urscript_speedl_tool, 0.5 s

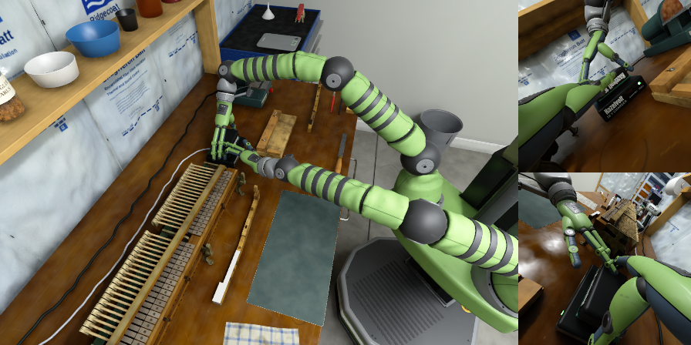R -138 764 847, 0 100 0, -31 0 -95, 118, tips 15 -30 140, 25 142 130, 5 148 137. L -81 808 721, -38 89 25, 69 46 -56, 15, tips 83 -113 83, 27 -164 110, 6 -122 141. Camera 1720, -2 75 66, 100 2 0

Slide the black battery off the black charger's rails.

speedl(in_tool([0.000, 0.000, 0.000, 0.00, 0.00, 0.00]), a=5) # right
rq_move(0) # right
set_thumb([0.006, 0.050, 0.013]) # right
set_index([-0.001, -0.022, 0.012]) # right
set_middle([0.005, -0.068, 0.025]) # right
speedl(in_tool([0.000, 0.000, 0.000, 0.00, 0.00, 0.00]), a=5) # left
rq_move(255) # left
set_thumb([0.000, 0.000, 0.000]) # left
set_index([0.002, 0.002, 0.001]) # left
set_middle([0.000, 0.000, 0.000]) # left
